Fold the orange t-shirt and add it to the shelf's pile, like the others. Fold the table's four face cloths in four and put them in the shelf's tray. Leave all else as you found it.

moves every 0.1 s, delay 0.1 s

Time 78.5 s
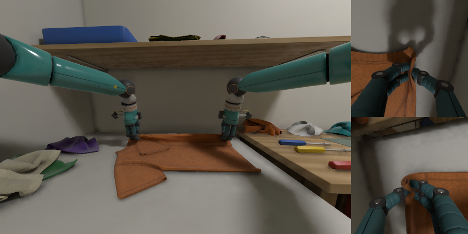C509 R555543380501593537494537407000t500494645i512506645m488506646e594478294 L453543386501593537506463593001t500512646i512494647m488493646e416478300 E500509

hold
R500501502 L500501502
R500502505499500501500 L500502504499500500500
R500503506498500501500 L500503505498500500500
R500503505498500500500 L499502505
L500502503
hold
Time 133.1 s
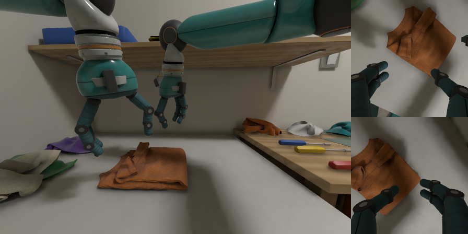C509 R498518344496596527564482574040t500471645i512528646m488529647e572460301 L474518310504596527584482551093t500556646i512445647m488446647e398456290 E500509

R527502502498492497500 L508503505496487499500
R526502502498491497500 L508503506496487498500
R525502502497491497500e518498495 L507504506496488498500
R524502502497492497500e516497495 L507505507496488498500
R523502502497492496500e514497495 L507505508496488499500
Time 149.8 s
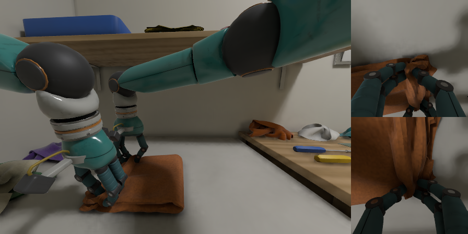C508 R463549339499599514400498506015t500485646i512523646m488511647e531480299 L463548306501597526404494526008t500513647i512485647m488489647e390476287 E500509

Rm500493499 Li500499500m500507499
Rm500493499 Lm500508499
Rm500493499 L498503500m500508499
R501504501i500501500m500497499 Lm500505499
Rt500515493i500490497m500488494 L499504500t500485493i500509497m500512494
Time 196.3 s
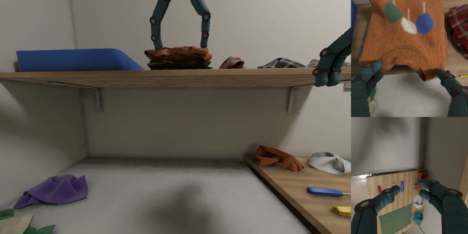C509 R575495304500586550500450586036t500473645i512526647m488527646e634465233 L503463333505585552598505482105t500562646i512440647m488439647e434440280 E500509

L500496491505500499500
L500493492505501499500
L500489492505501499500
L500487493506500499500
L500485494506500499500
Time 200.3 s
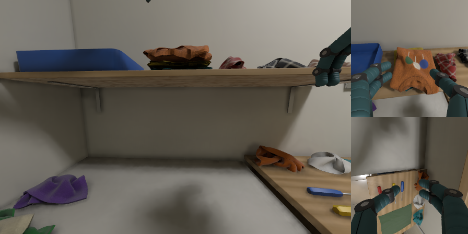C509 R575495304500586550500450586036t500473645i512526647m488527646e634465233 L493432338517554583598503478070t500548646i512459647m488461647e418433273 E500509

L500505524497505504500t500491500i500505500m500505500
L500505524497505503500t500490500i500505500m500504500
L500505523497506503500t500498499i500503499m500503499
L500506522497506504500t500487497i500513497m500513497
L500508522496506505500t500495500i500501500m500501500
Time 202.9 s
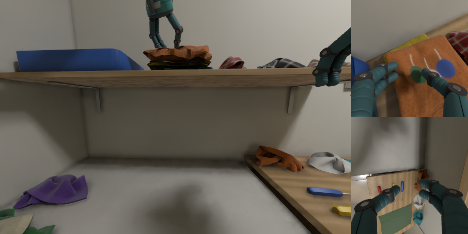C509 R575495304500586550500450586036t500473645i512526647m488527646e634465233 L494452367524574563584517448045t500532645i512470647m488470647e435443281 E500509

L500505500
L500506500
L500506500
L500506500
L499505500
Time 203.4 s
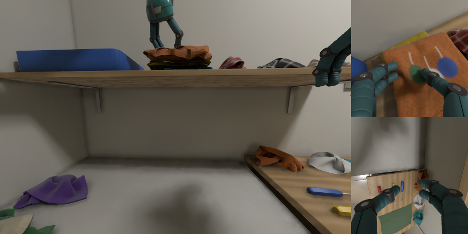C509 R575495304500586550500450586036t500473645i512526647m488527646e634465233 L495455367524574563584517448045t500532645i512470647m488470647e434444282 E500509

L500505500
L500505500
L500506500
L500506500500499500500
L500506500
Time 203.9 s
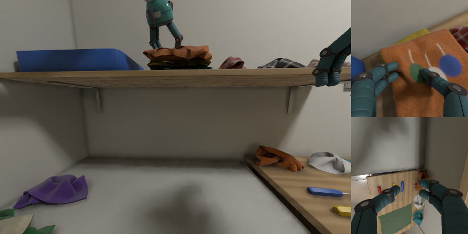C509 R575495304500586550500450586036t500473645i512526647m488527646e634465233 L494458367524574563584517448045t500532645i512470647m488470647e432446282 E500509

L500506500
L500506500
L500506500
L500506500
L500506500
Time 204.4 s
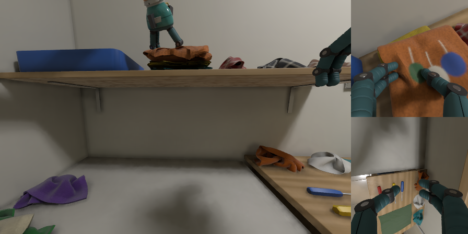C509 R575495304500586550500450586036t500473645i512526647m488527646e634465233 L494462367523574563584517449045t500532645i512470647m488470647e431448283 E500509

L500504500
hold
L500502501
hold
hold
L500500500
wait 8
L500496500
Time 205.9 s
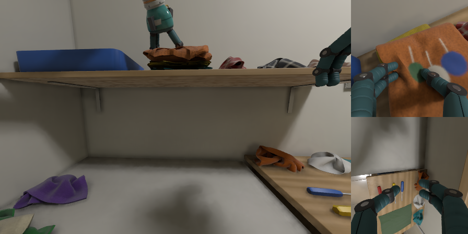C509 R575495304500586550500450586036t500473645i512526647m488527646e634465234 L494463367523574563584517449044t500531645i512470647m488470647e431448283 E500509

L500491500501499499500
L500485498
L500481496501499498500
L501480494501498498500
L501482494501498498500
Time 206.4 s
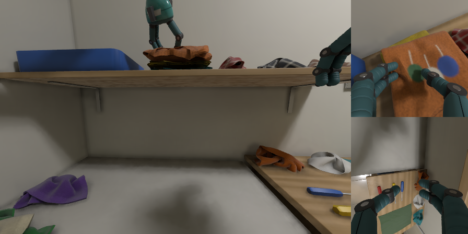C509 R575495304500586551500449586036t500473645i512526647m488527646e634465233 L494455366524573565586515451044t500532645i512470647m488470647e431444282 E500509

L502482493501497497500
L501484491502496496500
L502486488502494495500
L502487486503493494500
L503487484503492493500
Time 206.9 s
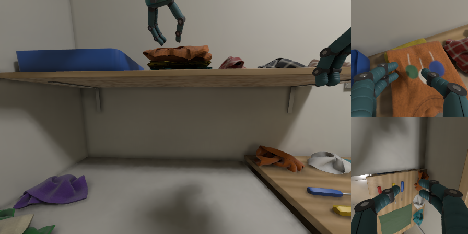C509 R575495304500586551500449586036t500473645i512526647m488527646e634465233 L495446360523568570591510460044t500532645i512470647m488470647e429440279 E500509

L504489482503492493500
L504490481502493494500
L504493482502494495500
L503495485502495496500
L503497488501496497500
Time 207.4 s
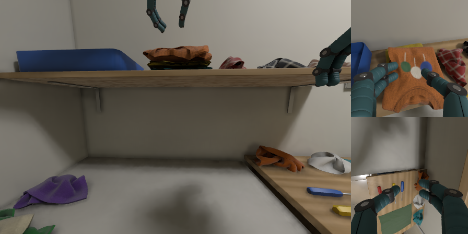C509 R575495304500586551500449586036t500473645i512526647m488527646e634465233 L497441351521562576596501472044t500532645i512470647m488470647e424438277 E500509

L502498494
hold
L500500500
hold
R500499500t500504500i500496500m500496500 Lt500496500i500504500m500504500
R498494500501500500500t500505500i500495500 L498501499500498499500t500495500i500505500m500505500
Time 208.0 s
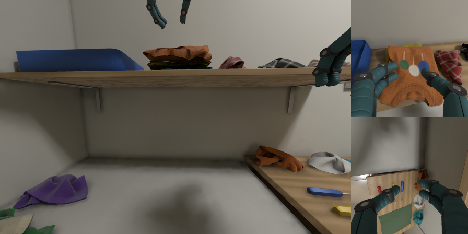C509 R575495304500586550500450586035t500473645i512526647m488526646e634465233 L498440349521561576596500474044t500531645i512470647m488470647e424437277 E500509

R496488501502500500500t500505500i500495500m500496500 L495502499499496497500t500495500i500505500m500505500
R495481502503500501500t500505500i500495500m500496500 L492502499498495495500t500495500i500505500m500505500
R493477503503500501500t500505500i500495500m500496500 L490502498498494494500t500495500i500505500m500505500
R492474504504500501500t500505500i500495500m500496500 L489502497498492493500t500495500i500505500m500505500
R491473506504500501500t500505500i500495500m500496500 L489503497498492492500t500495500i500505500m500505500
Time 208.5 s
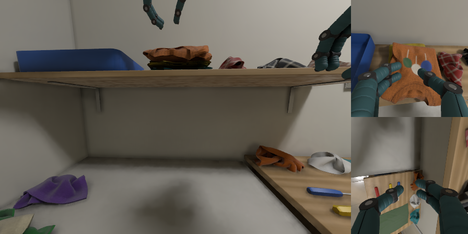C509 R572484305499583555500445583021t500481645i512518647m488520646e632463238 L493441348518562576598490484028t500523645i512478647m488478647e421438277 E500509

R492472507504500500500t500505500i500495500m500496500 L489503498498492492500t500495500i500505500m500505500
R491474508505500500500t500505500i500495500m500496500 L488503499498491493500t500495500i500505500m500505500
R491475509505500501500t500505500i500495500m500496500 L489503498498491493500t500495500i500505500m500505500
R491476509505500501500i500496500m500496500 L489502498498492493500t500495500i500505500m500505500
R491478510504500500500i500497500m500496500 L490503499497492492500t500495500i500505500m500505500
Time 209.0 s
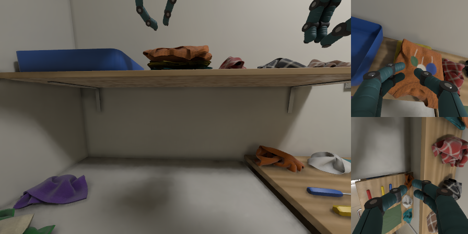C509 R567470310498578562501438578007t500488645i512511647m488514646e628461247 L487443347515562577597476501014t500516645i512485647m488485647e416439276 E500509

R491480511504500501500m500496500 L490504499497491492500t500495500i500505500m500505500
R491482512505500501500t500502499i500498499m500499499 L490504500498491493500t500496499i500503499m500503499
R491483512505500501500t500506498i500495498m500497499 L491503500498492493500t500488495i500510496m500509496
R491485512505499500500t500500501i500499500m500498500 L491503500498492492500t500497499i500503499m500503499
R490488512505499500500t500499501i500501501 L492503500498491492500t500492497i500507498m500507498
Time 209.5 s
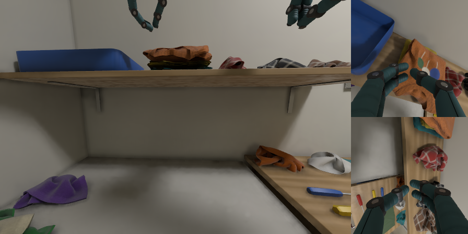C509 R562460317497573569501431573000t500492644i512507646m488510646e622459254 L482445347512564576591462517000t500506643i512493645m488493644e413441275 E500509

R490490514t500497501m500499501 L492503500498491492500t500505503i500497502m500497502
R490491515502501500500 L492504500498491492500
R490491517502501500500i500501500 L491504501498491492500
R489491519502500500500 L491504502498491491500
R488492520502500500500 L492504502499491491500
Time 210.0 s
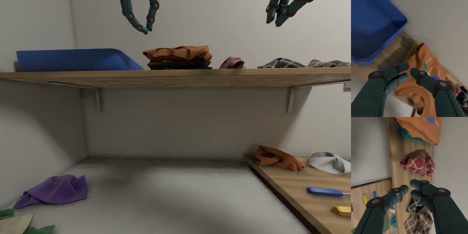C509 R556454326497570572502428570003t500489645i512510647m488510647e615457262 L477447347510565576579449534002t500510645i512491646m488491646e411443275 E500509

R488493522502500500500 L492504503499491492500
R488493524502500500500 L492504503498491492500
R488493524502500500500 L492504503498491491500
R489493525502500500500 L493504504499491491500
R489494526502500500500 L493504504499491491500
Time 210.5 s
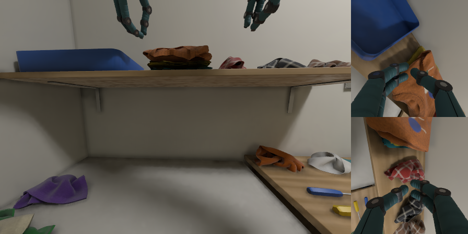C509 R549450339497568574502426568003t500489645i512510647m488510647e606455270 L473449349507565575562438548002t500510646i512491646m488491646e409445275 E500509

R490495526502500499500 L494505504499491491500
R491496527502500499500e485495508 L494505504498490492500
R492497527502500500500 L495505504498491492500
R492497526502500500500 L497505504499491491500
R493498525502500500500 L497505504499491491500
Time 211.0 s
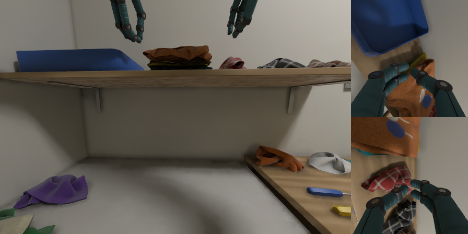C509 R544448353498566575501425566003t500489645i512510647m488510647e596453275 L470452351505566575542431559002t500510646i512491646m488491646e408447276 E500509

R495499525 L498505504499491492500
R496501527 L498505504499492494500
R497502529501501499500 L499505504499494495500
R497503531 L500505504499494495500
R497505532501500499500 L500505504500494494500
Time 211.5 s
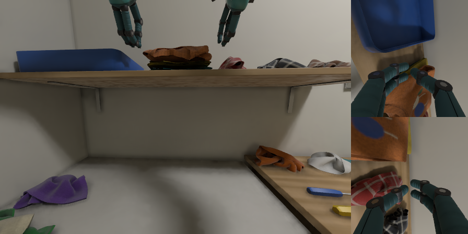C509 R542449369499565576501424565003t500489645i512510647m488510647e586453280 L469454353503567574524428565002t500510646i512491646m488491646e409449277 E500509

R498507531 L499505504500494495500
R498508529501501499500 L499505504499494495500
R498509524 L500506504499493495500
R498510519500500499500 L499508503499493495500
R499512512 L500509502500495496500
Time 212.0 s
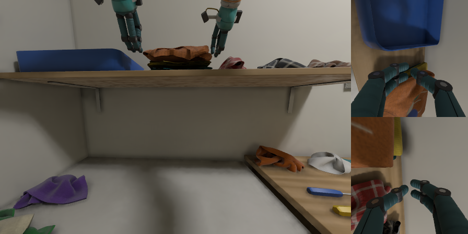C509 R540454384500565576500424565003t500489645i512510647m488510647e574453283 L468458355500568573508427568002t500510646i512491646m488491646e410451278 E500509

R498514505 L500509501500497497500
R499519501 L501511500
R499521500 L500512499
R499520501 L500511500
R499515501e507506500 L500508500
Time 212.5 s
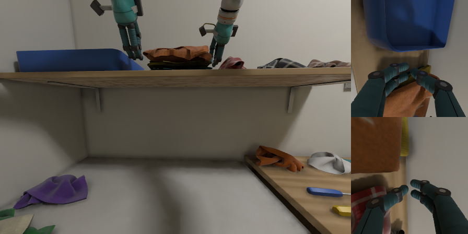C509 R540463385500564577500423564003t500489645i512510647m488510647e577459284 L469464355500568573505427568002t500510646i512491646m488491646e409454279 E500509

R500508500
R500502499
hold
hold
R499500501 L501501501
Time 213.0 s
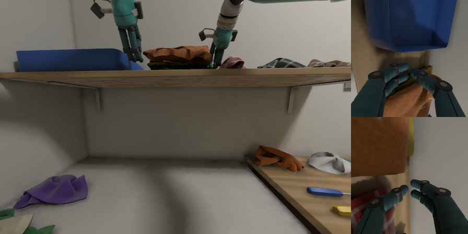C509 R540465385500564577500423564003t500489645i512510647m488510647e578459284 L468464355500568573505427568002t500510646i512491646m488491646e409455279 E500509

R497500501 L503501501
R495500501 L504500500
R494500502 L505500499500499499500
R493500502 L506500500
R492500502500501499500 L506500500500500500500
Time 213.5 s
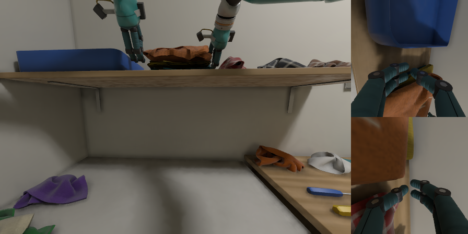C509 R537465386500564576500424564003t500489645i512510647m488510647e575459284 L471465355500568573503427568002t500510646i512491646m488491646e410454280 E500509

R493500503 L506500500
R493500503 L506500500
R493499502 L506500500
R493499502 L507500500
R493500502 L507500500
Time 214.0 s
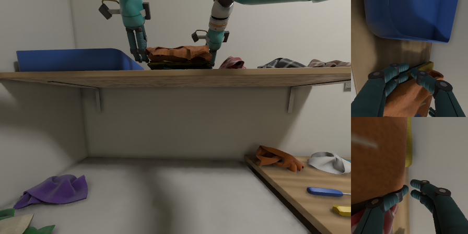C509 R533465387501564576500424564003t500489645i512510647m488510647e570458285 L474465355500568573504427568002t500510646i512491646m488491646e413454280 E500509

R494500502 L506500500
R495500502 L504500500
R496500501 L503500500
hold
Lm500500501
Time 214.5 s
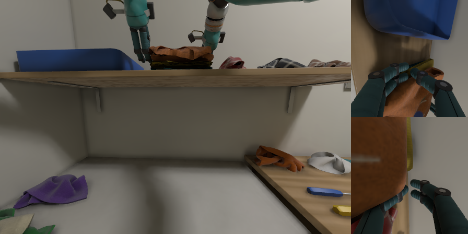C509 R530465388501565576500424565003t500489645i512510647m488510647e567457285 L476465355500568573504427568003t500510646i512491646m488490647e415454281 E500509

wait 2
R505498499 L496498500
R510495498 L492496499
R512491496501499501500 L491492498500502502500
R512488493 L492489497500504504500
R511483490 L493485495501507506500m500500499
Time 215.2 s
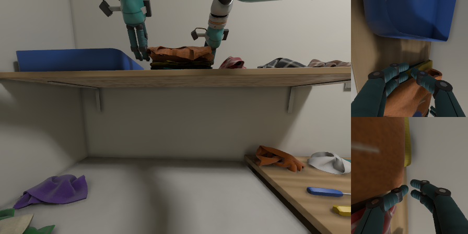C509 R534462386500564577500423564003t500489645i512510647m488510647e573457284 L473462355501568573507427568003t500510646i512491646m488490647e412452280 E500509

R509479488501500501500 L495482494502509508500
R507477485 L496480493502509509500
R506478483501499501500 L497480493502509509500
R505481482501499501500 L498481493502510509500
R506486482501500501500 L499483492502510509500
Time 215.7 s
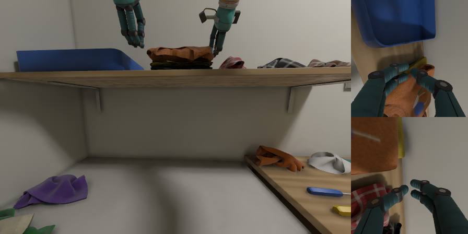C509 R539451379498562578501422562003t500489645i512510647m488510647e580453282 L471452351502566575529427562002t500510646i512491646m488491646e410447277 E500509

R507492483501500501500 L499486492502509509500
R508497482 L500489492502509509500
R508500481e519500493 L500491493502509509500
R508500481499500500500 L500490493503508510500
R509500480498500500500 L501490492503508510500
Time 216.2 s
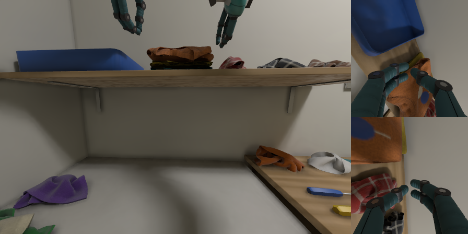C509 R543448368498561579502421561003t500489645i512510647m488510647e590453278 L471445347504563577552432553002t500510646i512491646m488490646e408443274 E500509

R509501480 L501491491502508510500
R509501480 L501492491502508510500
R509500479499500500500 L501492492503508510500
R509501478 L501492492503508509500
R509501477499500500500 L502492491502509509500
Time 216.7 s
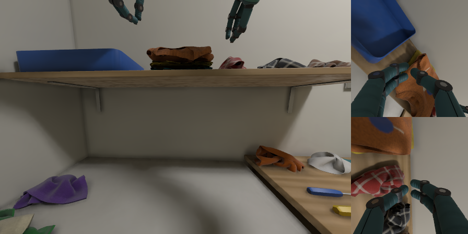C509 R548448357498563578502422563003t500489645i512510647m488510647e599455274 L471440342504560580571442540002t500510646i512491646m488490646e407440272 E500509

R509501476 L502493491502509510500
R510501476498500500500 L502493491502508510500
R510502476 L503493491502508510500
R510502475 L503494490503508510500
R510502474499500500500e518499485 L503495490503508510500
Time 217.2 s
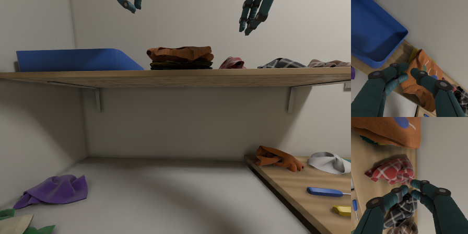C509 R554449343498564577502423564003t500489645i512510647m488510647e608456268 L473436337506557582586455525002t500510646i512491646m488490646e405438270 E500509

R510502474498500500500 L504495490502508510500
R510502473 L505495490502509510500
R511504473 L505496490502509509500
R511505472499500500500 L505497490502508509500
R511504471 L505497490503508510500
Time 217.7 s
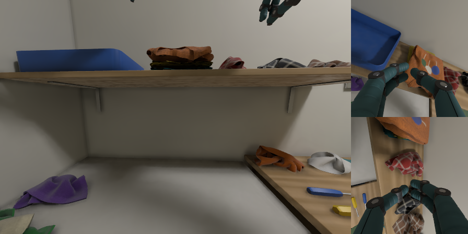C509 R560450329498565576502424565003t500489645i512510647m488510647e618456259 L475434332509555583596472508002t500510646i512491646m488490646e405436268 E500509

R511504472498500500500 L505498490503508509500
R510504475 L505499491502507508500
R507504480 L504499493501505507500
R505503485 L504500495501504505500
R503501492
